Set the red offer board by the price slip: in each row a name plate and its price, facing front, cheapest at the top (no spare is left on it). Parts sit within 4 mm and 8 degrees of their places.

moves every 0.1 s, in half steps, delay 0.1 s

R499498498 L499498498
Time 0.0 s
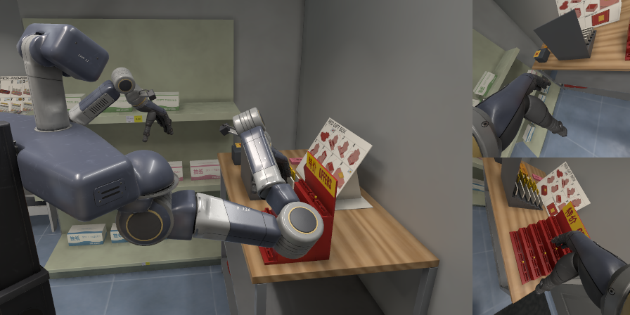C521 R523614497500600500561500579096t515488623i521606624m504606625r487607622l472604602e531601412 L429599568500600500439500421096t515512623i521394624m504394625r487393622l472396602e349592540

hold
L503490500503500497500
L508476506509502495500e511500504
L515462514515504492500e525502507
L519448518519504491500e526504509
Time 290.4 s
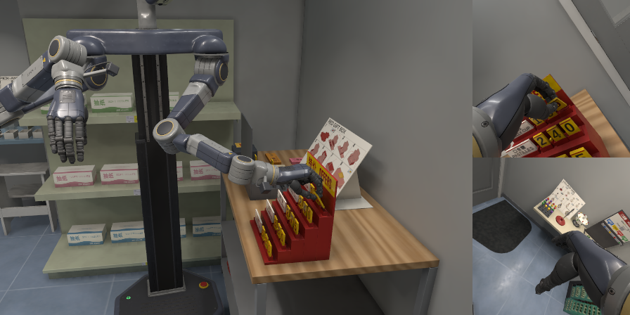C521 R409572454500600500526500403096t515488623i521606624m504606625r487607622l472604602e337560500 L559622495563577510424564488001t515460623i523443625m506444625r490457556l478458551e446590538

hold
hold
hold
L502500504
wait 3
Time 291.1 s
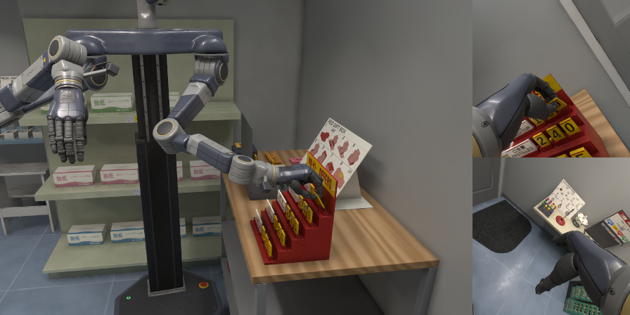C521 R409572454500600500526500403096t515488623i521606624m504606625r487607622l472604602e337560500 L559622495563577510424564488001t515460623i523443625m506444625r490457556l478458550e447590538

L503502506502504500500
L505506508504506500500t501490496
L505512506502504500500e504502502
L504516504e506502499
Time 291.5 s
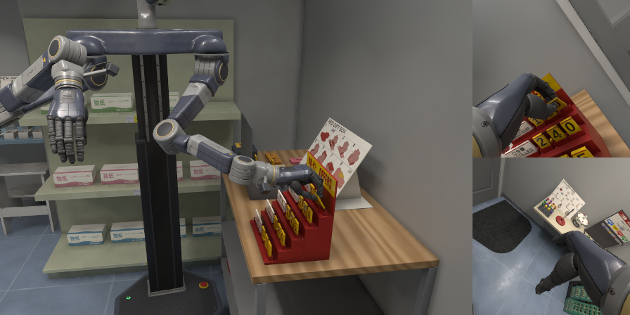C521 R409572454500600500526500403096t515488623i521606624m504606625r487607622l472604602e337560500 L560623496564577509424564491001t515459623i523443625m506444625r490457556l478458551e446591539

L504512504
L504508504
L506502503
L513498505
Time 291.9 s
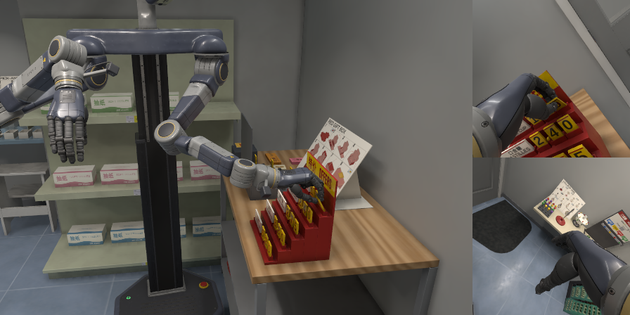C521 R409572454500600500526500403096t515488623i521606624m504606625r487607622l472604602e337560500 L560625496564577509424564492001t516459623i523443625m507444625r490457556l478458550e447592539

L517498506
L519498506
L516500504
L514504505
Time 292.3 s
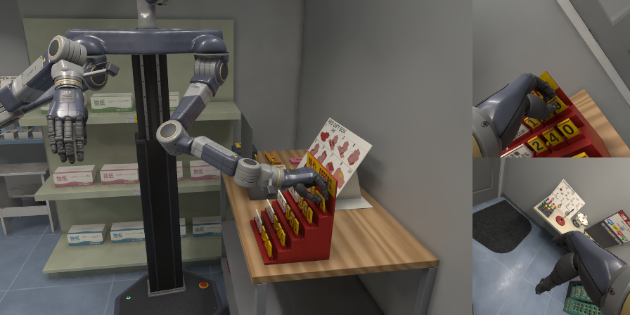C521 R409572454500600500526500403096t515488623i521606624m504606625r487607622l472604602e337559500 L564625496564577509424564492001t516459623i523442625m507442626r490457556l478458550e449592538

hold
L506502503t501492497i500507498m499507497
L504502504
hold
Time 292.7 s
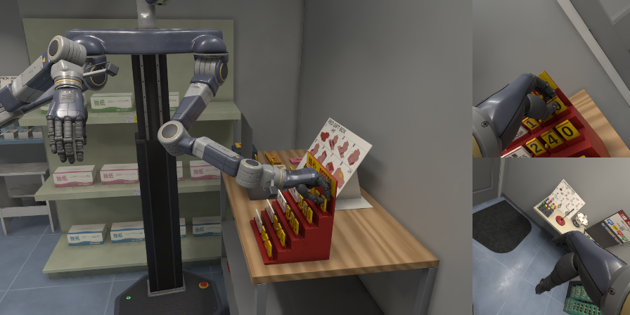C521 R409572454500600500526500403096t515488623i521606624m504606625r487607622l472604602e337559500 L565625496563577509424564492002t516459623i524441626m506442626r490457556l478458550e450592538

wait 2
L502498504t500496499i499503499m500503499
Lt500499500i500499500m500499500
L500496504t500501500i500498500m500498500
Lt500503500i500498500m500497500
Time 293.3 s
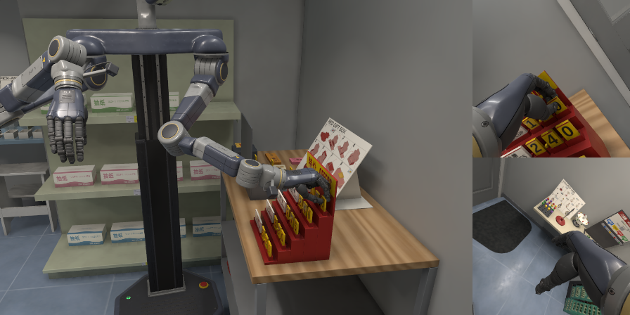C521 R409572454500600500526500403096t515488623i521606624m504606625r487607622l472604602e337560500 L565626496563577509424564492003t516460623i525441626m506442626r490457556l478458551e450592538

L500496504t500504500i500497500m500496500
Lt500506501i500496500m500493500r500501502l500501501
L502492502t500508501i499497500m500492500r500503503l501502505
L502488502t500505501m500492500r500502506l500501504
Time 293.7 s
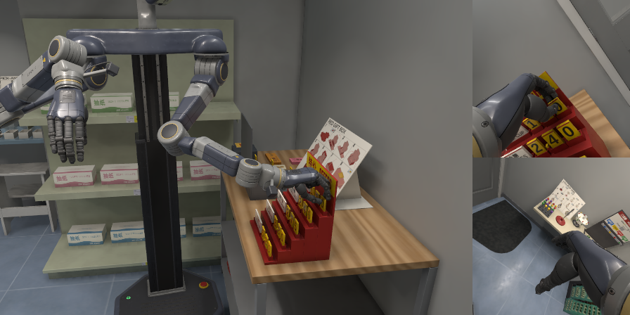C521 R409572454500600500526500403096t515488623i521606624m504606625r487607622l472604602e337559500 L564625496564577509424564492012t516466624i525436626m506440625r490458557l478459551e450592538

L502484504m500492501r500501504l501502504
L503482506t500501500l500501504
L499474506m500492502r500500502l501501504e489480489
L489466507502500502500m501492502r500500502
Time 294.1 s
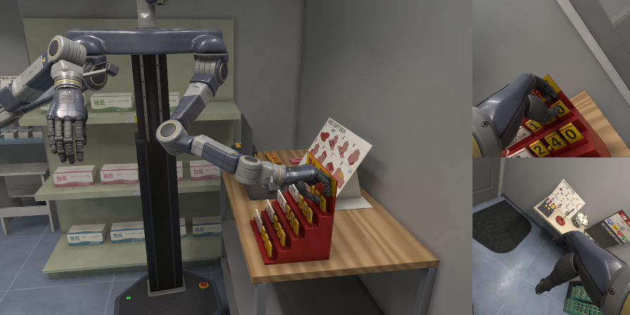C521 R409572454500600500526500403096t515488623i521606624m504606625r487607622l472604602e337559500 L564622496564576509424564492018t515470624i524436626m506438624r490460562l478461557e448590537

L469462513511496507500r500500502
L448468523517494510500m500499501r500500502
L427478535521490514500m500504500r500500502
L412490546526488518500m500505499e443458511
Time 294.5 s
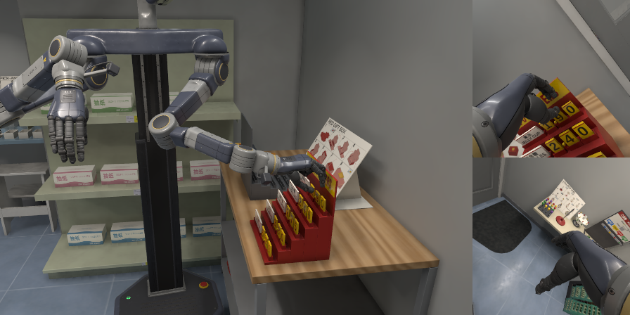C521 R409572454500600500526500403096t515488623i521606624m504606625r487607622l472604602e337559500 L557615499560578516421562494022t515470624i524436626m507431626r490460564l479461559e442584537

L406498551528488520500e441456517
L406502551530490517500m500502500e448460521
L414504548528490518500
L426504543526490518500
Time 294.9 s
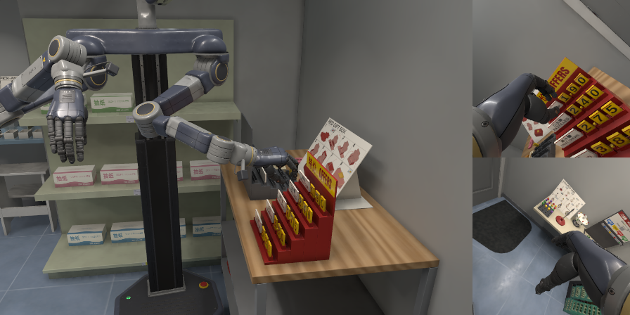C521 R409572454500600500526500403096t515488623i521606624m504606625r487607622l472604602e337559500 L537614510548580536414552499019t515470624i524436626m507436625r490460566l479461559e429576541

L441504534521492514500
L456504524515496509500
L477502516509498505500
hold
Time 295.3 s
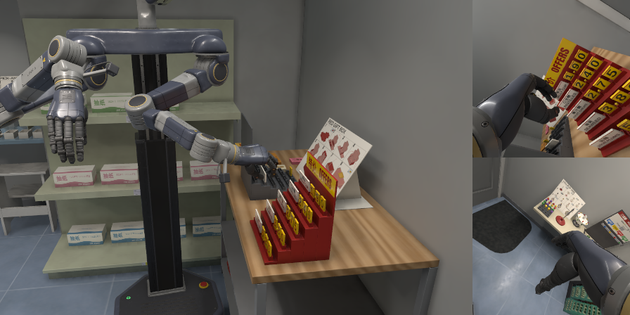C521 R409572454500600500526500403096t515488623i521606624m504606625r487607622l472604602e337559500 L523615517538577551410543502019t515470624i524436626m507436625r490460566l479461559e422572546

L500500502
hold
L502500502
hold
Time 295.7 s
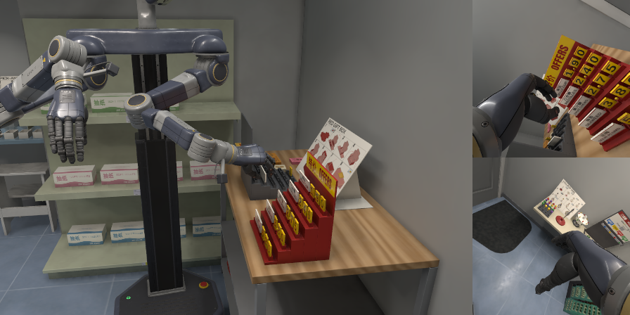C521 R409572454500600500526500403096t515488623i521606624m504606625r487607622l472604602e337559500 L522615518537577552409542503019t515470624i524436626m507436625r490460566l479461559e422571546

hold
hold
hold
hold
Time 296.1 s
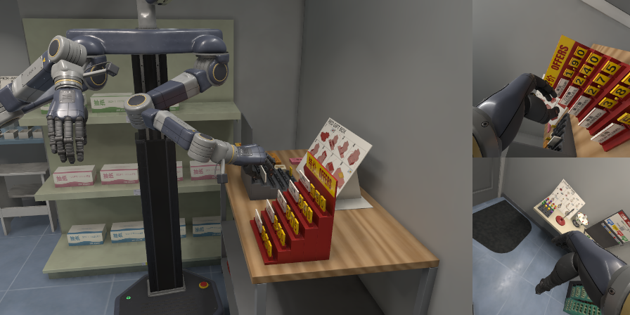C521 R409572454500600500526500403096t515488623i521606624m504606625r487607622l472604602e337559500 L522615518537577552409542503019t515470624i524436626m507436625r490460566l479461559e422571546

hold
hold
hold
hold
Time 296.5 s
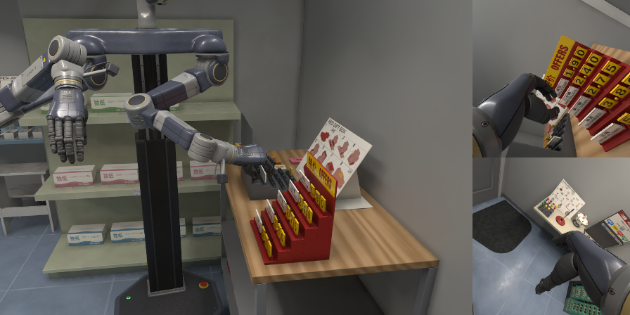C521 R409572454500600500526500403096t515488623i521606624m504606625r487607622l472604602e337559500 L522615518537577552409542503019t515470624i524436626m507436625r490460566l479461559e422571546

done
